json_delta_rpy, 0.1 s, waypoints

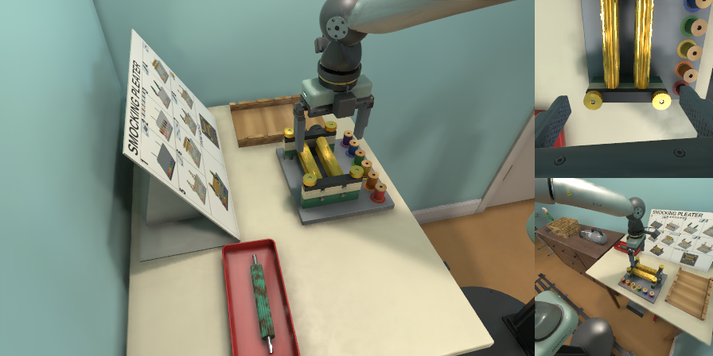R 529 -240 163, 0 0 -100, -100 -8 0, 110. Camera 761 275 612, -15 -69 -71, -98 22 -1

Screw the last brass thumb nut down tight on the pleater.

{"arm": {"position": {"x": -27.8, "y": -20.1, "z": 15.6}, "rotation": {"roll": -0.2, "pitch": 0.1, "yaw": 38.1}}}
